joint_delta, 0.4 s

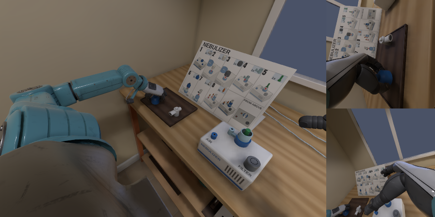R joints 80 25 -49 138 -136 82 -56, 399 46 362, 8 90 -42, 100 -8 4, 96, tips 15 -12 123, 21 106 124, 4 106 125. L joints -32 67 36 108 67 -45 -35, 425 547 45, 23 40 -89, -86 51 0, 36, tips 15 -21 124, 24 -72 125, 6 -72 125. Torso joints 311. Base. Head 53 42. Camera 117 67 493, 44 59 -67, 80 -60 0

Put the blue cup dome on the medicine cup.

R498501499500498499500500 L500546553584573435480485t503470491i498516496m499514495 T501 B500500500
